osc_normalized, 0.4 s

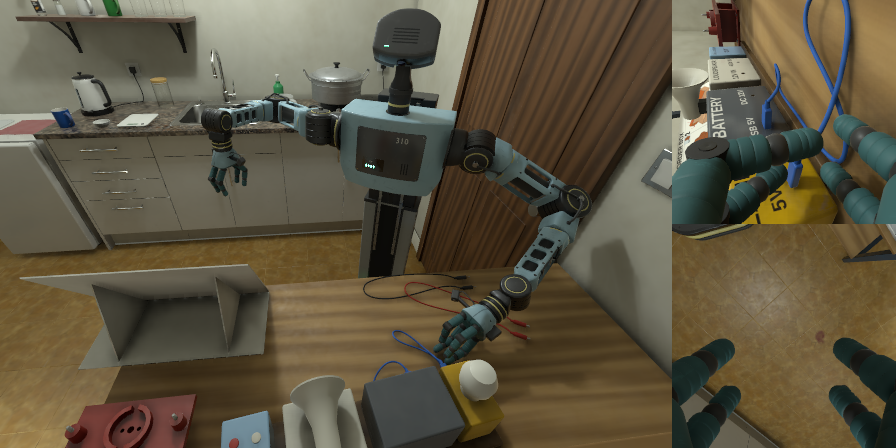R 236 -500 172, 0 -1 -100, 98 -22 0, 64, tips 19 -40 131, 19 40 131, -19 40 131, -19 -39 131. L 498 255 58, 71 -60 -35, -25 25 -94, 11, tips 19 40 131, 19 13 111, -19 -5 129, -19 34 131. Base. Camera 938 154 697, -74 -28 -61, -37 93 2

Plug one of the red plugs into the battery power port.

[-0.003, 0.000, 0.001, 0.000, 0.000, 0.000, -0.14, 0.000, 0.000, 0.000, 0.000, 0.000, 0.000, 0.000, 0.000, 0.000, 0.000, 0.000, 0.000, -0.031, 0.016, 0.018, 0.000, 0.000, 0.000, 0.82, 0.000, 0.000, 0.000, 0.000, 0.000, 0.000, 0.000, 0.015, -0.007, 0.000, 0.000, 0.000, 0.000, 0.000, 0.000]
